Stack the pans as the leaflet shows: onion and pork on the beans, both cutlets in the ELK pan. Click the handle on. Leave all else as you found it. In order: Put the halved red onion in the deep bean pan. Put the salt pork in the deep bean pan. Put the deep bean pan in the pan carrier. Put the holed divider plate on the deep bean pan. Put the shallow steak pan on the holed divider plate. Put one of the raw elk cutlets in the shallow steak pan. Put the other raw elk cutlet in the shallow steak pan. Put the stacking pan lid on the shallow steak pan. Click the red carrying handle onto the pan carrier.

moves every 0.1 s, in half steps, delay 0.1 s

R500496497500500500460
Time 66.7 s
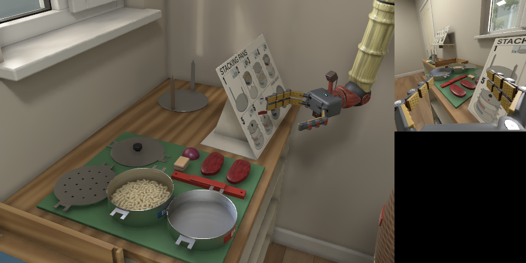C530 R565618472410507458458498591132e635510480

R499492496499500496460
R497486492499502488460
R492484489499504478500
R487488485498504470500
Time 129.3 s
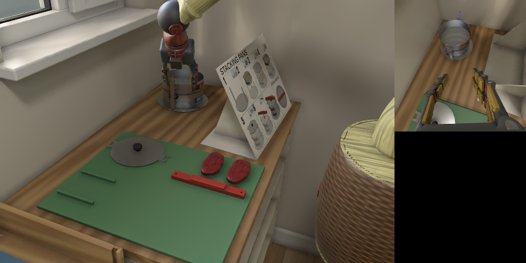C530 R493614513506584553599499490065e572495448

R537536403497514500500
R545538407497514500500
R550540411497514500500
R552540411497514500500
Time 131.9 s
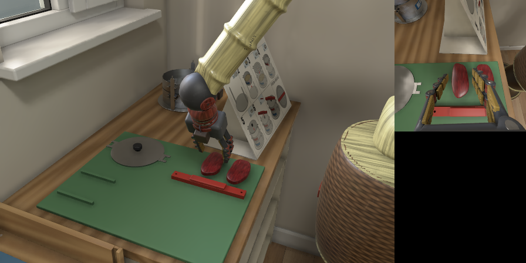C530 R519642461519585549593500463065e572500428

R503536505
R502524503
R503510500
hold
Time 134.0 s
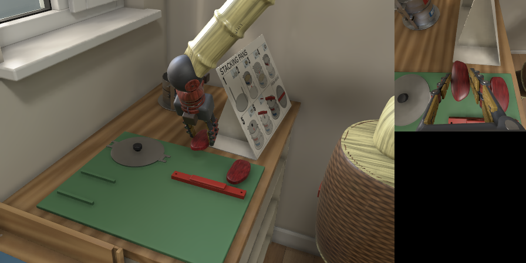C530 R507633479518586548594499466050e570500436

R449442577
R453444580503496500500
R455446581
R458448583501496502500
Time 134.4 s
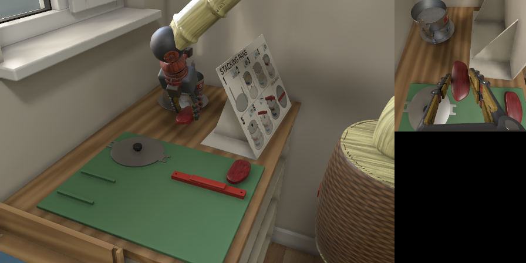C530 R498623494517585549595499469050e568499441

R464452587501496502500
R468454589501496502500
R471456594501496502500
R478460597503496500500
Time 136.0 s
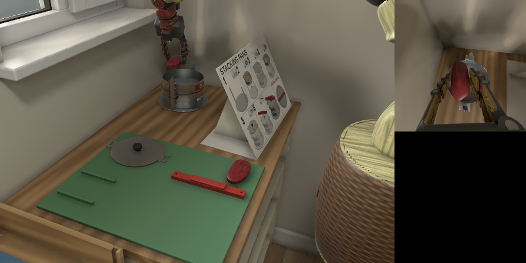C530 R486615576512586550597500478050e558515481

R501542504
R502518496
R502506496
Re496528501
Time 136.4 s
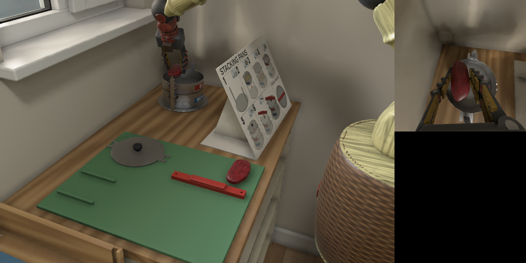C530 R486623578511585551598500479050e557521484

hold
hold
hold
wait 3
R503496498
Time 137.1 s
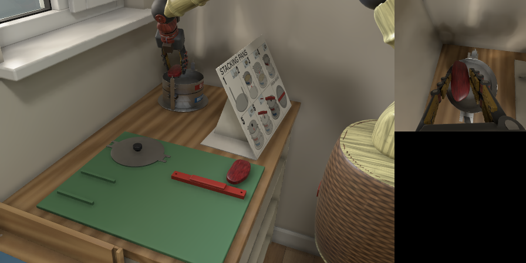C530 R486623578511585551598500479050e557522484

R502494496
hold
hold
hold
R503498498500494500500
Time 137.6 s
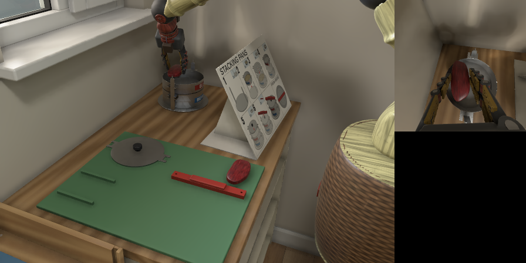C530 R486623578511585551598500479050e557522484

R502500496500490500500
R501498494501488502500
R503498493500486500500
R503500493500486500500
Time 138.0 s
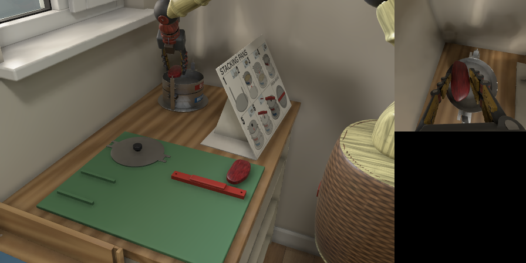C530 R486624577507585552599500486050e558520483

R501500494500486500500
R501502494500486500500
R501500494498488501500
R501506494498488501500
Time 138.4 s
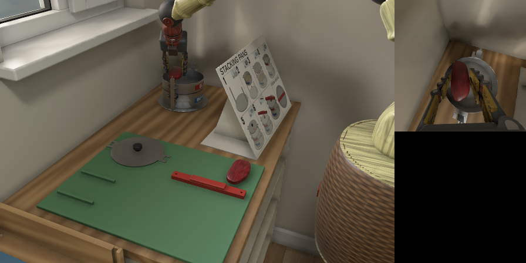C530 R486625576502585552600500497050e560518482

R501516494500490500500
R500528497
R500532497
R502530499
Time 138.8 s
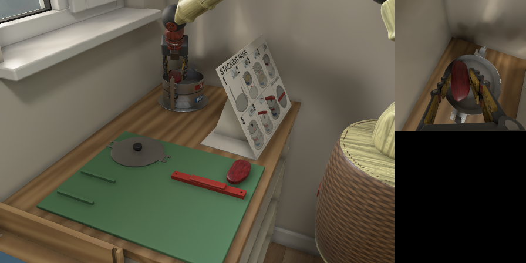C530 R486630576499585552600500502050e560519483

R502518499
hold
hold
R503496498
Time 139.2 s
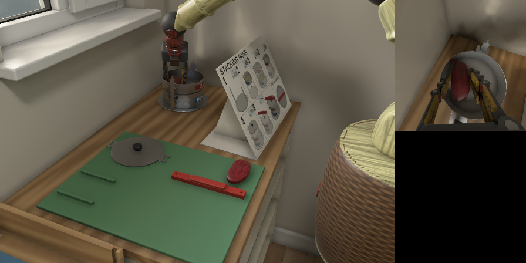C530 R486634576499585552600500502050e559521483

R502496499500498500500
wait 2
R502496499500500500510
R502494499500500500508
hold
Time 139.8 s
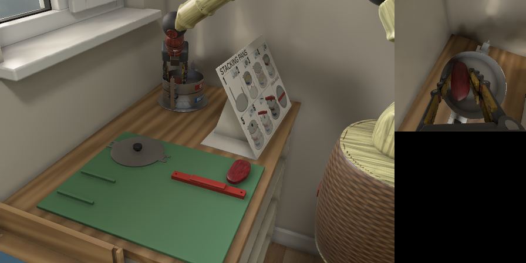C530 R486634576498585552600500503050e560521483

hold
R503496498
hold
hold
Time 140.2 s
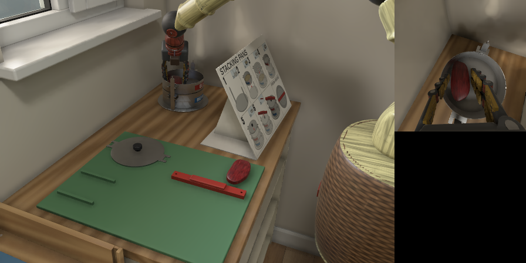C530 R486634576498585552600500503058e560521483

hold
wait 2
R502472496
R503446490501502502507
R502420474501504502500
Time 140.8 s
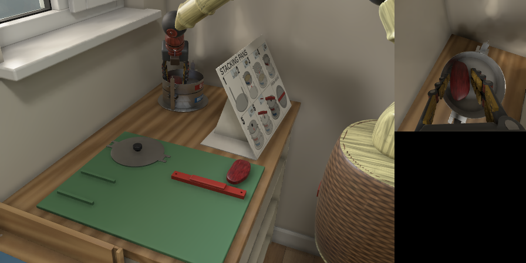C530 R486632575499586552600500503058e560520483

R503416449499508498500
R499426422499510498500
R498452401499512498500
R499478388499512498500
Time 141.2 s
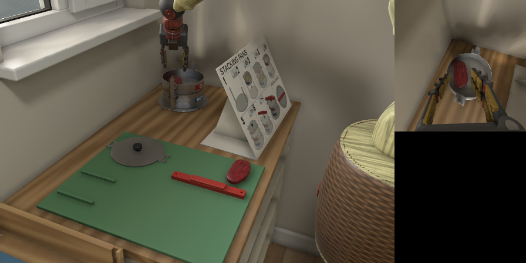C530 R485615563501585552600500497063e563506472

R498492386500512500500
R500504385498512501500
R502506386497510500500
R508510387497510500500
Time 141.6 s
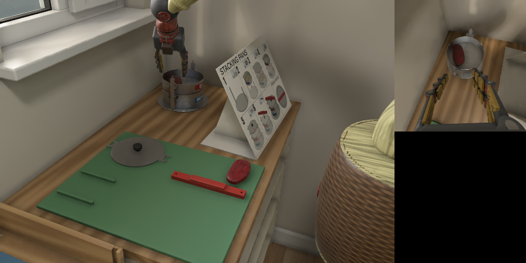C530 R484613541504585553599501490065e564502463

R513512388497512500500
R522516389497512500500
R530516390499512498500
R540520393499512498500
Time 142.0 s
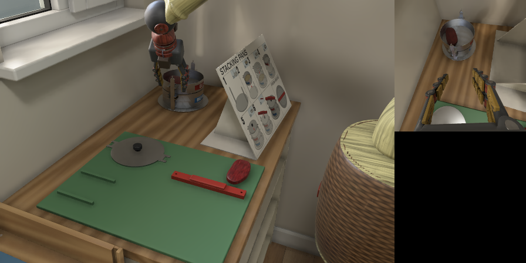C530 R487616517508585552598501482065e565499452

R546522396497510500500
R556524402497510500500
R563524406497512500500
R570528411496512498500
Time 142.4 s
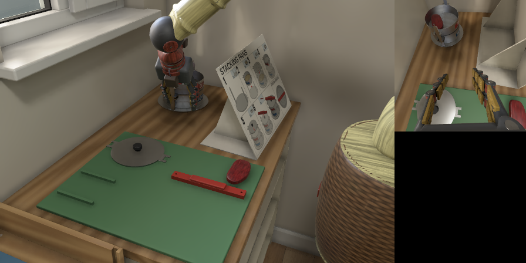C530 R496620495512585551597501475065e569496442

R576530417496512498500
R581530421497512500500
R582530422497512500500
R583530424499512498500
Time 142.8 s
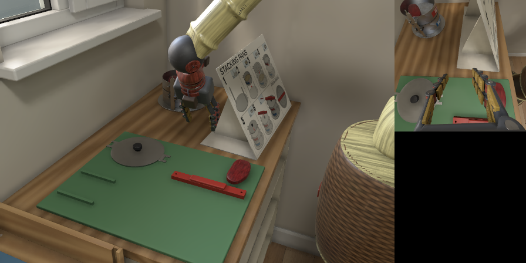C530 R513627474517586549594501466065e577493433

R584532425499512498500
R583534427497512500500
R576534431496510498500
R554534452498508497500
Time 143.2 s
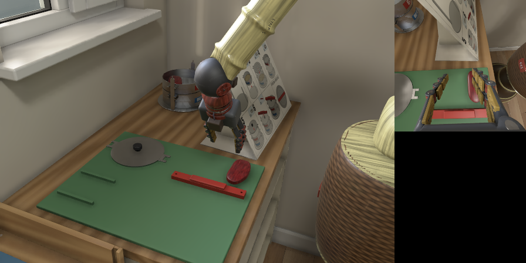C530 R530634458520586548591501459065e582492426

R532532472499506498500
R515520490
R508506497497502500500
hold
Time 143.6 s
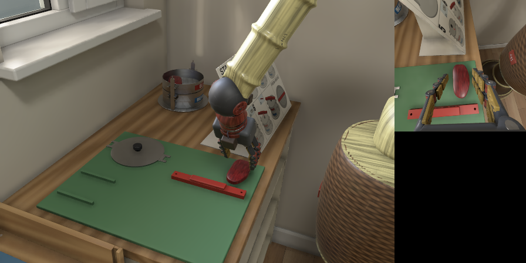C530 R536640453522585547590501456065e580494425

hold
hold
hold
hold
Re523528501
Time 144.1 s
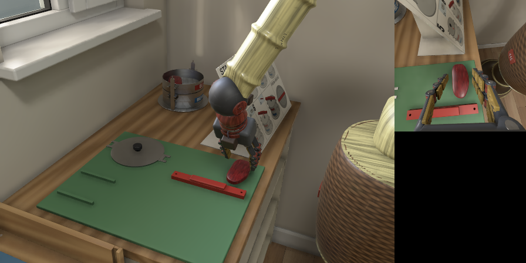C530 R536640453523586546590500456065e580494425

R502498503
hold
hold
hold
